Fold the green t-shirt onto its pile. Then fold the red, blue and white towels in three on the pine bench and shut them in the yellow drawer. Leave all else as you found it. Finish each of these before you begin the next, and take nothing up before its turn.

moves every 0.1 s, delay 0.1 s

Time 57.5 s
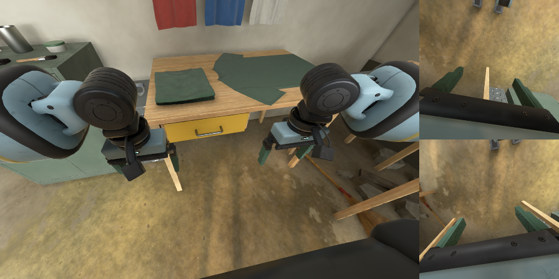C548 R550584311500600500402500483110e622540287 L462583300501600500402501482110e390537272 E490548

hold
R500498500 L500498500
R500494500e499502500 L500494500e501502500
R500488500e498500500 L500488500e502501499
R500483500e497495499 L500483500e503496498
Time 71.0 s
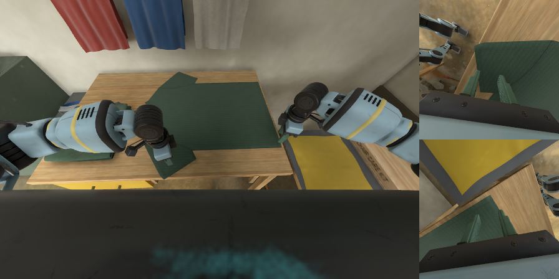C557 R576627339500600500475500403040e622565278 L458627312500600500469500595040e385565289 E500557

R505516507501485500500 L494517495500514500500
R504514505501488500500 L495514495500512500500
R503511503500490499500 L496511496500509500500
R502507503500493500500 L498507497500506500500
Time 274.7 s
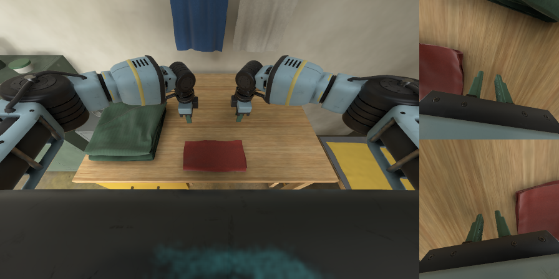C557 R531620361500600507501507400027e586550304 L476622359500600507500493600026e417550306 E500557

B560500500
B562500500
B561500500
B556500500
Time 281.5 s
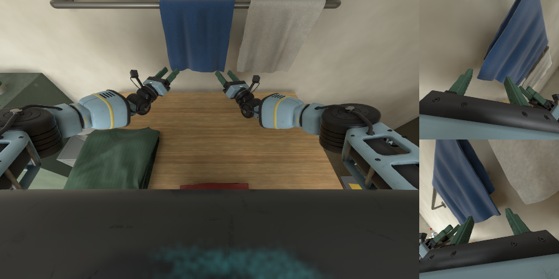C557 R514591406448476582574535558070e579566304 L456590405554481582578473443070e398563298 E500557

R493496512 L509497511500500497500
R496497508 L506499508
R498498504 L503500504
hold
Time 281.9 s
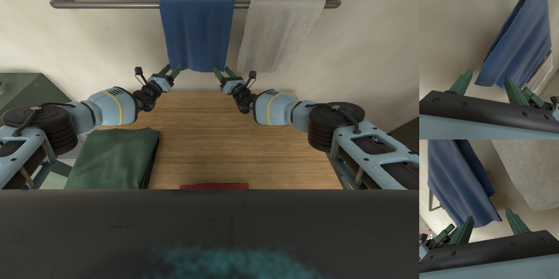C557 R511589410448476582574535558070e572567305 L460589409553480582577471443070e405564301 E500557

hold
hold
R499500502500500500492 L501499502500500500492
R498499503 L502499503
R498499503500500500492 L502499503500500500492
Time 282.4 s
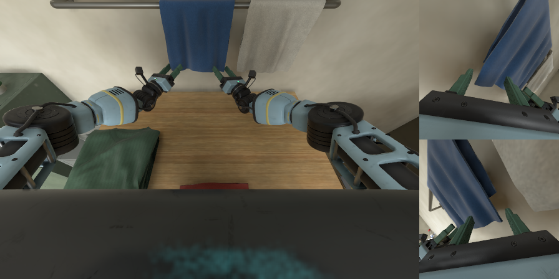C557 R511589411448476582574535558063e571567305 L460589410553480582577471443063e405564301 E500557

R499499502 L502500502
R499500501500500500492 L502499501500500500492
hold
R500500500500500500492 L499500501500500500492
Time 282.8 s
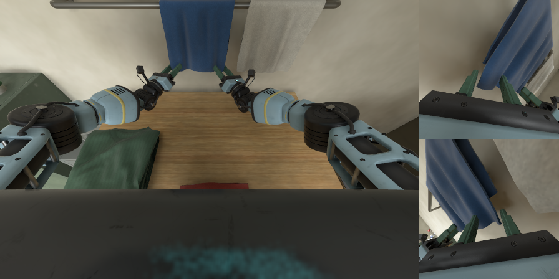C557 R510589412448476582574535558047e569567306 L461589411553480582577471443047e407564301 E500557

hold
R500500500500500500492 L500500500500500500492
hold
R500500500500500500492 L500500500500500500492
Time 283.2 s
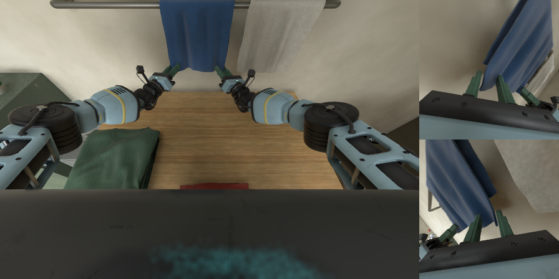C557 R510589412448476582574535558031e569567306 L461589411553480582577471443031e407564302 E500557

hold
R500500500500500500492 L500500500500500500492
hold
R500500500500500500493 L500500500500500500493
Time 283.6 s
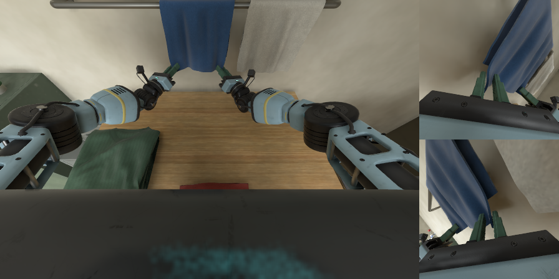C557 R510589412448476582574535558015e569567306 L461589411553480582577471443015e407564302 E500557

hold
R500500500500500500497 L500500500500500500497
hold
hold
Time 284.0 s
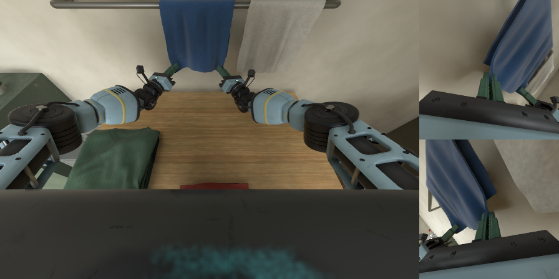C557 R510589412448476582574535558003e569567306 L461589411553480582577471443003e407564302 E500557

hold
R500500500500500500497 L500500500500500500497
hold
hold
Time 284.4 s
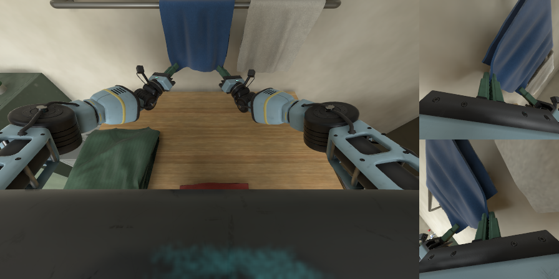C557 R510589411448476582574535558003e569567306 L461589411553480582577471443003e407564302 E500557

hold
hold
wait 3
R500500498 L500500497
R501499494 L500500493500500499500
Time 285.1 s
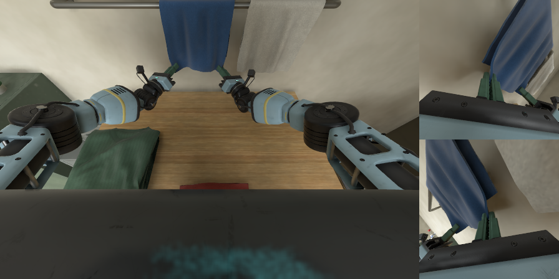C557 R510589411448476582574535558003e569567306 L461589411553480582577471443003e407564302 E500557

R501497487e519493500 L499499487
R501496481 L499498482500500498500e480497493
R500493474500499500500 L499495475500500498500
R501490469 L500492470500500498500
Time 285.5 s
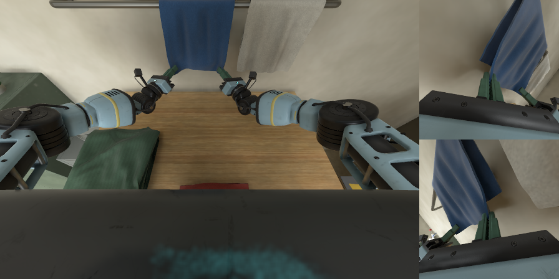C557 R511588405448476582574535557003e577564305 L460588404552479582576469443003e401563299 E500557

R501485465 L499489466500500497500
R501484463e531489492 L499487464500501496500
R501480465499500500500 L499484464499501497500
R500478467497500500500 L499481466498501498500
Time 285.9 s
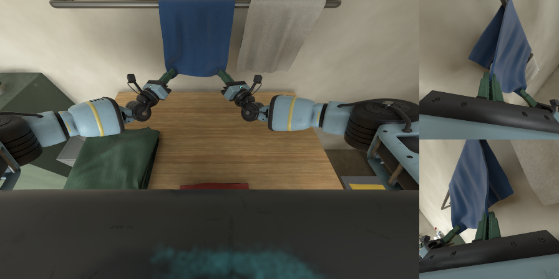C557 R511581390448476582574535557003e591561302 L460583390551477583575465444003e388562292 E500557

R500474467496499500500 L500477467496500499500e474485482
R500470468496499500500 L500471468495500500500e476480483
R501466471496500500500 L501467469495501500500e478477483
R500465473495500500500 L501465472495501500500e481477485
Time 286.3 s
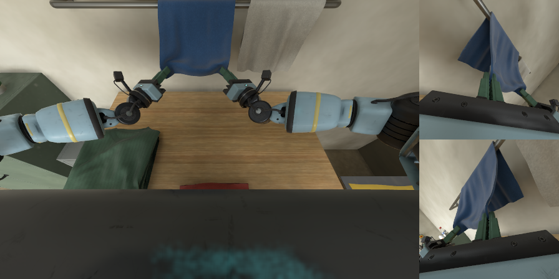C557 R511569376447481583574538556003e602553298 L460571376551481584575462446003e377557284 E500557

R500464477495500500500 L501464476495500500500e484474487
R501463481495500500500 L501463480495500500500
R502460485496500500500 L502461484496500500500
R502463488496500500500e507468493 L502464487496500500500
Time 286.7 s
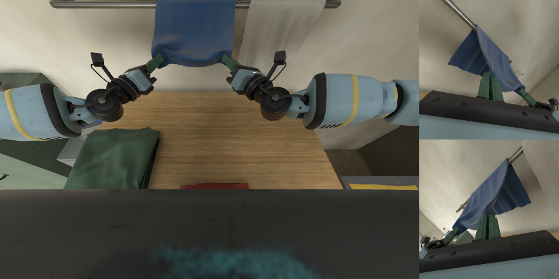C557 R511554367447488584574542553003e609541295 L460555366551487585575458448003e370546278 E500557

R502461491496501500500e505466493 L501462490496500499500
R501459492496501500500e503465492 L501459491495500499500
R501458492496500500500e503466490 L502458492495500500500
R502456493496500500500e504466488 L502457492496500500500
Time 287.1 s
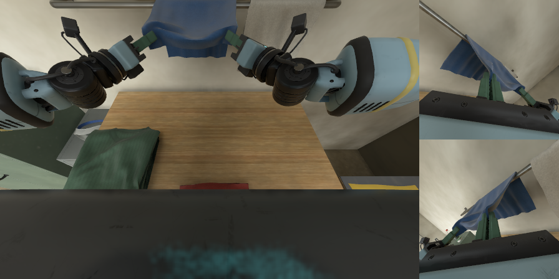C557 R512537362448492585574545550003e612527292 L461538362552492585574455451003e367534275 E500557

R503458495495500500500e502466486 L502459494496500500500e500484495
R503457497495500501500 L502457496496500500500
R503456500496501500500e500482491 L502457499495500500500e507454490
R503457501496501500500e497465484 L502458500495500499500e510448487
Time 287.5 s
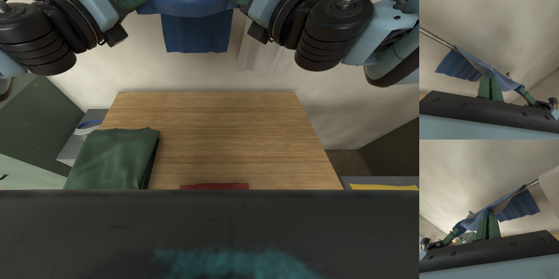C557 R513518360447498585574548547003e613512286 L462520359552497585574452453003e367524272 E500557

R505459503496500500500 L502457502495499500500e511457489
R504457503496501500500 L502458503495499500500e511470494
R503459505495501500500e493474485 L503459504496500500500e511474495
R503458506495501500500e494481489 L503458505496500500500e512476496
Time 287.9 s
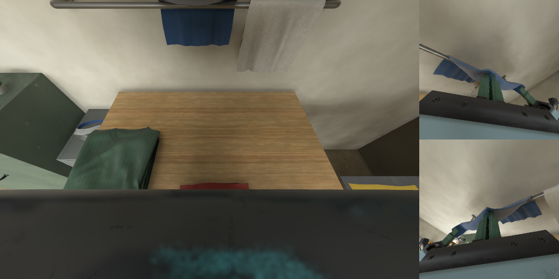C557 R514500361448503585574551544003e611498279 L463502361552503586574449457003e371506268 E500557

R504457505496500500500e494484492 L503458504495500500500e513477497
R504457504496500500500e493486494 L504457503495500499500e513480499
R503458504496501501500e492489497 L504458503496500499500e513485502
R503458504496501501500e490494501 L503459503497499500500e513489506
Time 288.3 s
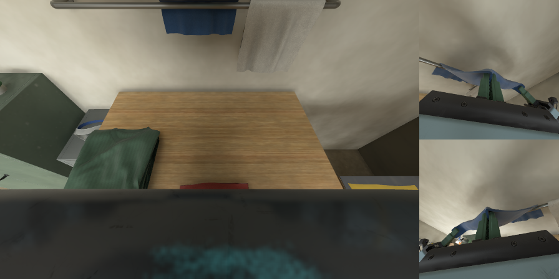C557 R516482363448508585574553541003e608491275 L464484363552508585574446460003e377496267 E500557

R503457503497500500500e490497506 L503458502497499500500e514493510
R503458503497500500500e488499510 L504458502497500500500e516495514
R504458503497501501500e485500512 L504457502497500500500e518495516
R503460503497501500500e482500514 L504459502497500500500e521496517
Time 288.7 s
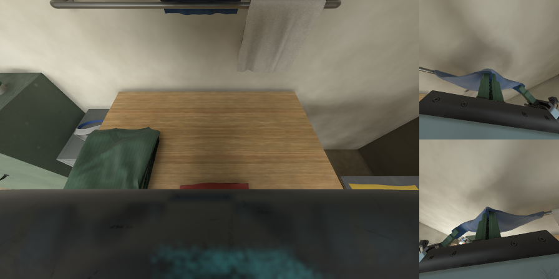C557 R517464364448513584574555538003e603489277 L466465364551512585574445463003e383492271 E500557

R503463503497500500500e480498512 L504462502497500500500e522496517
R503468502 L503467501e521496515
R503473502498501500500 L502473501498500499500
R502478501 L502479501
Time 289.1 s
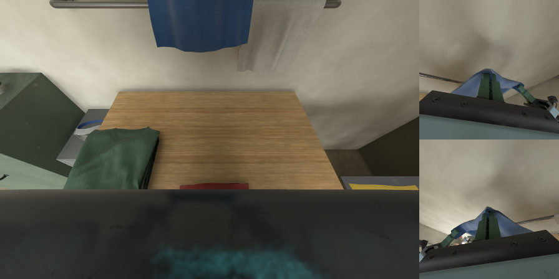C557 R518449365447516583574557536003e595488282 L467450364552516584574443465003e392490278 E500557

R501485500 L501485500
R501492501 L500491500500499500500
R501496501499500501500
L500499501
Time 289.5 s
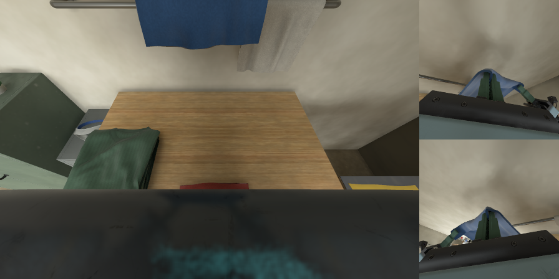C557 R519443366448517583574557535003e591485282 L468445365551516584574442466003e397488279 E500557

hold
L500500500
L500500500499500500500
hold
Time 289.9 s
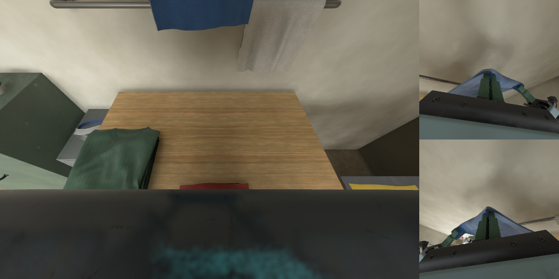C557 R519443365447517583574558535003e590485282 L468445365551516584574442466003e398487279 E500557

hold
hold
hold
hold
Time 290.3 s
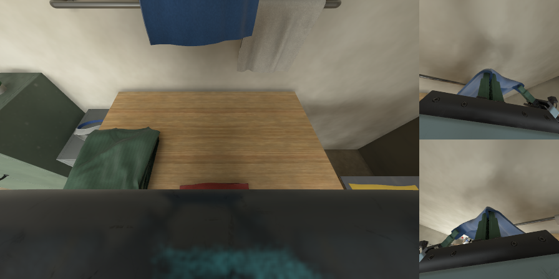C557 R519443366447517583574558535003e590485282 L468445365551517584574442466003e398487279 E500557

R501501499 L500501498
R501502497499500500500 L501502497499500500500
R502504494498500500500 L502505494498500500500e499504504
R503506491497500500500 L503507491497500500500e498505504
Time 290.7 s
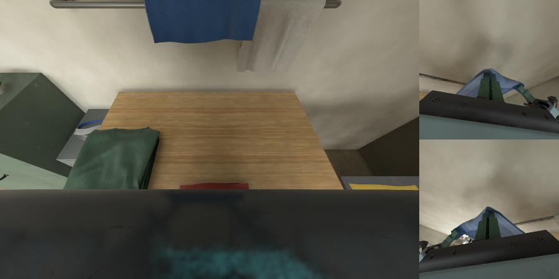C557 R519444365447518583574558534003e591485282 L468445364552518584574442467003e397487279 E500557

R504510488495501500500e509506501 L504510489495500500500
R504512485494500500500 L506511486494500500500
R506515483493500500500 L506515483493500500500
R508518480492500500500 L507519480492500500500e495504499
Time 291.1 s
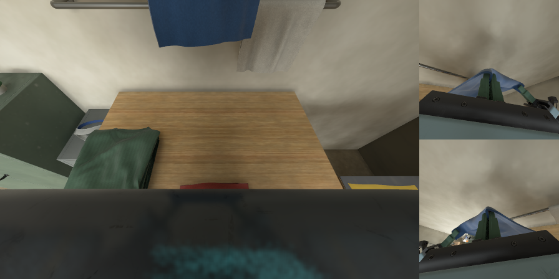C557 R521449359448524582574560530003e595487282 L470450359552523582574440471003e396489279 E500557

R508520477491500500500e515508496 L508520477491500500500e495506502
R508523475490500500500e515510499 L508524476490500501500
R508525475489500500500e516507495 L508525474489500501500
R508529475488500500500 L508529474488500500500
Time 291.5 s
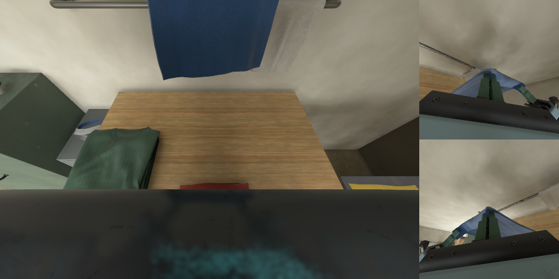C557 R524457349448534578574564522003e602490280 L473459349552534579574437479003e393490278 E500557

R507529474488500500500 L507529475487500500500
R505530475488500500500 L506530476487500500500
R504531477488501499500 L504531477488500500500
R503532478488500499500 L502532478488500501500
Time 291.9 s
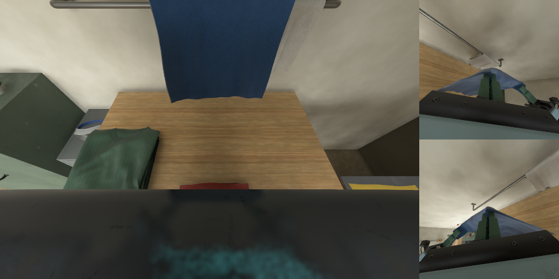C557 R527470338448547571574566511003e609494277 L476471338552547571574433490003e390492277 E500557

R501531479488500500500e511507494 L501532479488501501500e492505498
R501532480488500500500e511507495 L501532480488500500500e491506497
R501533481489500500500e510508496 L500533481488500500500e491507498
R501534482489500500500 L500534482488500500500e492508499
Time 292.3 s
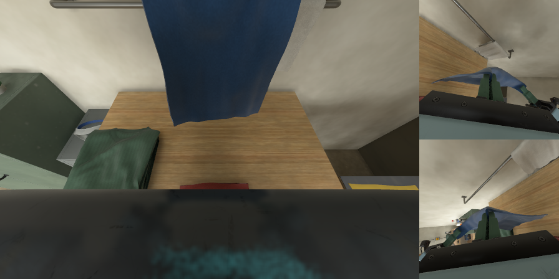C557 R528484329448558563574567500003e614497275 L477485329552558562574433501003e386494276 E500557

R500535482488500500500 L500535483489500500500e491510500
R500535482488500500500 L499535483489500500500e492510500
R500535483489500500500 L499535483488500501500e492510500
R500537485489500500500 L499537484488500501500e493511501
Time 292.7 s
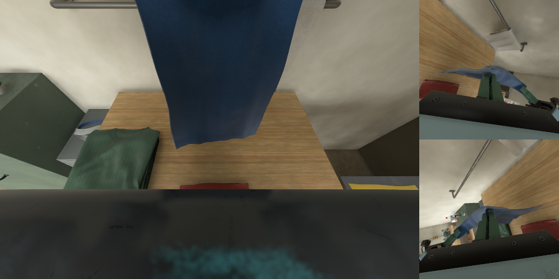C557 R528499322448568552574566488003e618501273 L477500321552568552574434512003e382499276 E500557

R500535486489500500500 L500535485489500500500e493511501
R501534487489500500500 L500533487490500500500e493511501
R500531488490500500500 L500531489491500500500
R500528490492500499500 L500528490492500500500
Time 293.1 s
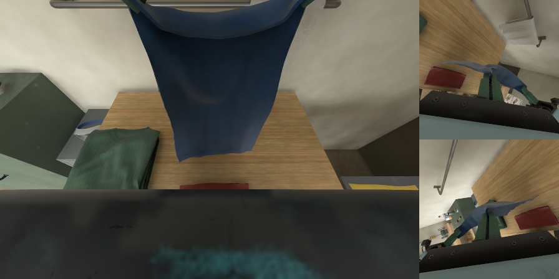C557 R528514316448575541574564478003e622506273 L477515315552575541574437522003e379503276 E500557

R500523492493500499500 L499524492493500500500
R500520494494500500500 L499520494494500500500
R500516496495500500500 L500516495495500500500
R500513497496500500500 L500513496496500501500
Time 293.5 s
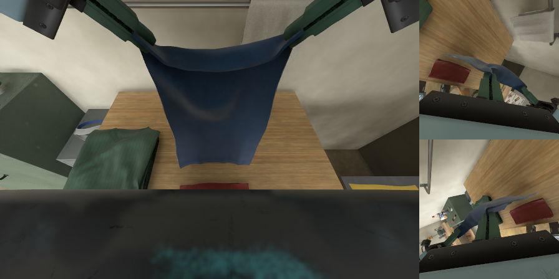C557 R528524312448579534574561472003e624510274 L477525312552578533574439528003e377508277 E500557

R500509498 L500509498
R500505499499500500500 L500505499498500500500
R500502499
hold
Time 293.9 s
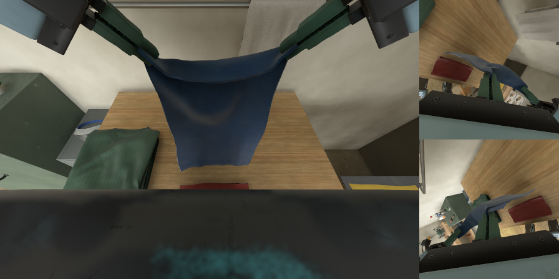C557 R528527312448579531574560471003e624512274 L477528311552580530574440530003e377509278 E500557

hold
hold
hold
hold
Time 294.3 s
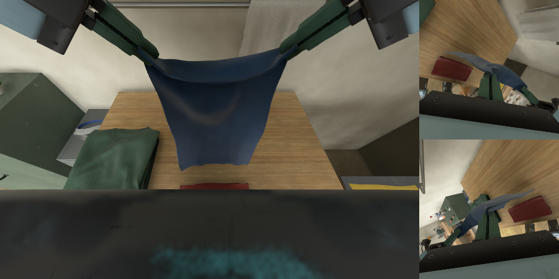C557 R528527312448580531574560471003e624512274 L477528311552580530574440530003e377510278 E500557

hold
hold
hold
hold
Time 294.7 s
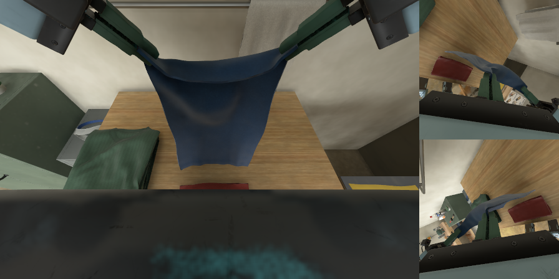C557 R528527312448580531574560471003e624512274 L477528311552580530574440530003e377510278 E500557

hold
hold
hold
hold
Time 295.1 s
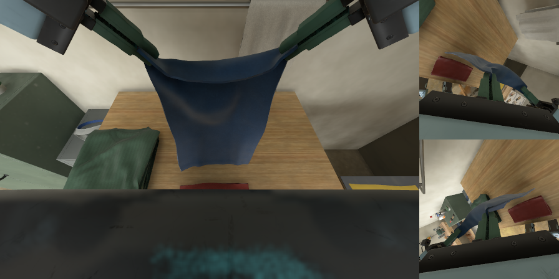C557 R528527312448580531574560471003e624512274 L477528311552580530574440530003e377510278 E500557

hold
R500503500 L500502500
R501506500499500500500e502501498 L500503500500499500500
R501511500e503502498 L500506501e500499498
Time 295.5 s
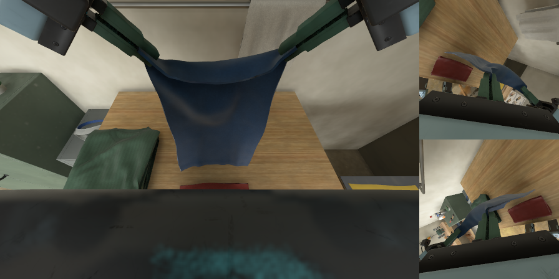C557 R528528312448580531574560471003e624512274 L477529311552580530574440530003e377510278 E500557

R500515500498500500500e503506500 L500509501499499500500
R500521501e502508501 L500514502498499500500
R500525503497500500500e503509501 L500519504
R500528505497500500500 L500524507498500501500
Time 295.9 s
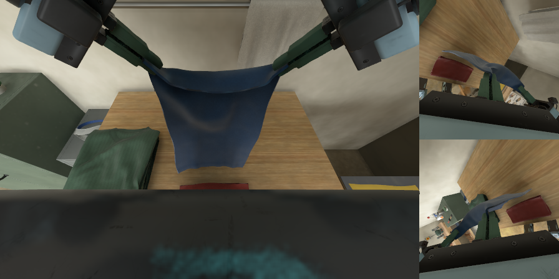C557 R528535312448580529575559469003e625515274 L477533312552580530574440532003e376510277 E500557

R501530508 L500527510498500501500
R501530514499501500500 L500529513498500500500
R500527518 L500527517
R500525522 L500525522
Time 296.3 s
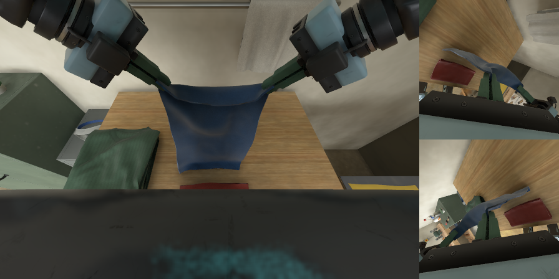C557 R528548317448581527574559468003e626520275 L477545316551581528574442533003e376516280 E500557

R500523525500500500500 L500523526e502509507
R500522528e495508509 L500522528
R500522529e493506510 L499520529
R501522528 L499521529
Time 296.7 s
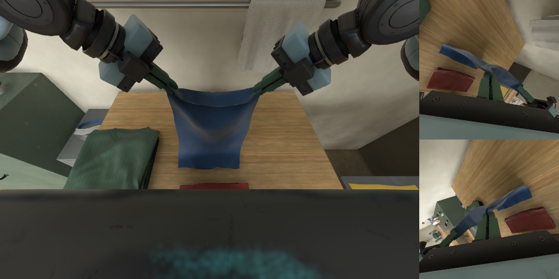C557 R528558328448581527574559468003e624526279 L477555328552581528574442533003e377521283 E500557

R501525527 L500524528
R500522527 L500521527
R500524525 L499523525
R500524524501500500500 L499524525
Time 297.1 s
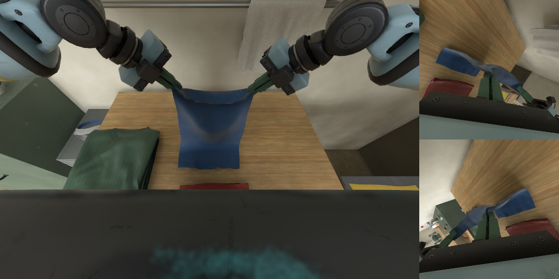C557 R528567339448581527574559468003e621529283 L476565339551581528574442533003e380526287 E500557

R500524525 L500524525501499500500
R500524525 L500523525e508510508
R500524525 L500523526501500500500e507510507
R501525524501501499500 L500524526e509511508
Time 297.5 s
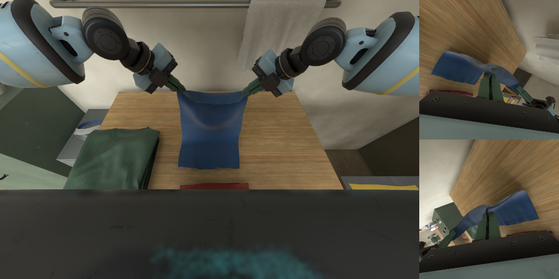C557 R528578350448581527574559468003e618535288 L476575350551581529574442533003e383532291 E500557

R500526524 L500525525e509513508
R500523525 L500523525501499500500e510513508
R500524525501500500500 L499524525501499500500e511513508
R501523525 L500523526e512513508
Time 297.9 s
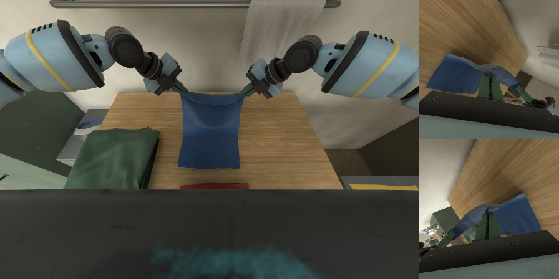C557 R528589361448581528574559468003e613540293 L476586361551581529574441532003e388537295 E500557

R501525525501500500500 L500524525501500500500e513514508
R500525525501500500500 L500524525502500500500e514515508
R500523524502501500500 L499522526e516514508
R500523523 L499523525501499500500e517514508
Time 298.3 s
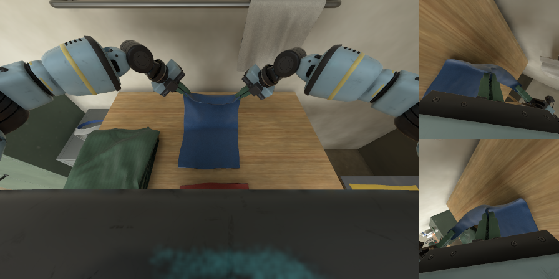C557 R528599372448580529574559470003e606546297 L476596372551580530574441531003e394543299 E500557

R500522523 L500522523e517514507
R500520520501500500500 L500519520501500500500e516513506
R500517517 L500516518501500500500e515511505
R500513513 L500513514
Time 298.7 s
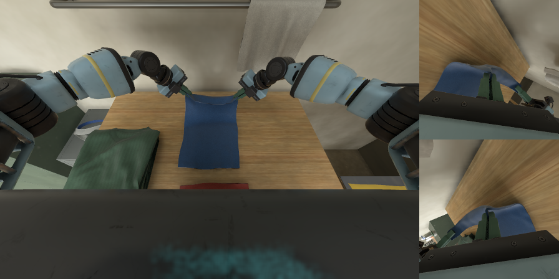C557 R528608381448580530574560470003e599552300 L476606381552580531574440530003e401550302 E500557

R500510511 L500510511501499500500
R500507507501500499500 L500506507
R500504504 L500504504
L500501502
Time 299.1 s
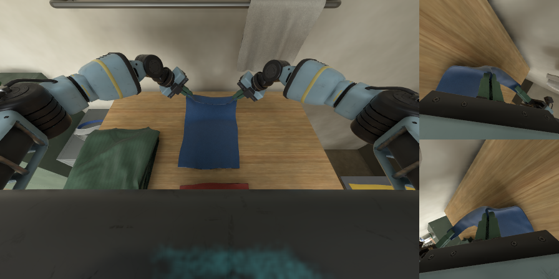C557 R528612385448580531575560471003e594556302 L476610385551580532574440530003e406553304 E500557

hold
hold
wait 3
R500501498 L500500498
R500501496499501500500 L500501496499500500500
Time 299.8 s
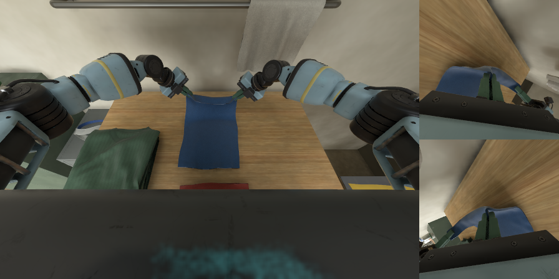C557 R528613385448580531575560471003e593556302 L476610385551580532574440530003e406553304 E500557

R500502491498501500500 L500503491
R500503486498500500500 L499505487498500500500
R500505482497500500500e511497495 L499508482497501500500
R500507479496500501500e512497495 L500510479496501500500
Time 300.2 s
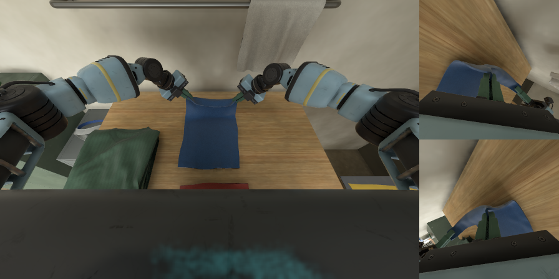C557 R528614381448580530574559469003e596556301 L476611381552580530574440531003e404553303 E500557

R500509478496500501500 L499513479496500500500
R500511479 L499515480497500500500
R500513480498500500500 L499516481498500500500
R501516480498500500500 L499518481498500500500e491503495
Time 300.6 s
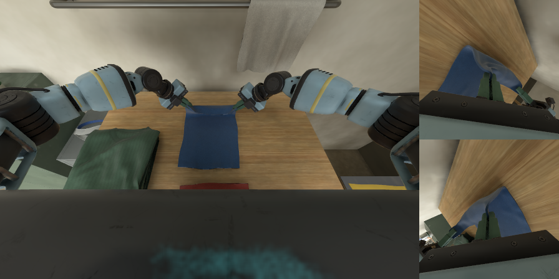C557 R528618372448581526574558467003e601555298 L476617372552581527574442533003e399555300 E500557

R500517481498500500500 L498520483498500500500e493504495
R501517482498500500500 L498520484498500500500e494506495
R500517483 L499520484
R500519484 L499521484
